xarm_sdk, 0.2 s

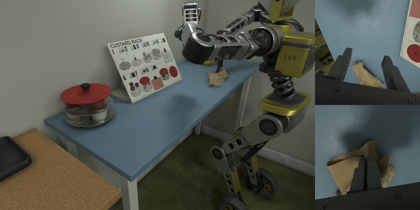R 374 -104 37, -4 -4 -100, -63 -78 5, 2. L 297 298 202, 6 -17 -98, 98 -16 9, 53. Base. Camera -348 1077 463, 66 -59 -46, -66 -75 0
right.set_servo_cartesian([374.2, -104.2, 37.1, 176.9, 0.1, -39.0])
right.set_gripper_position(18)
left.set_servo_cartesian([296.9, 297.6, 202.3, 174.8, 8.8, 80.1])
left.set_gripper_position(413)
base.move(0.0, 0.0, 0.0)

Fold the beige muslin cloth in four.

right.set_servo_cartesian([373.4, -107.0, 49.9, 177.5, 0.1, -40.3])
right.set_gripper_position(13)
left.set_servo_cartesian([296.9, 297.5, 202.3, 174.8, 8.8, 80.1])
base.move(0.2, 0.0, 0.0)
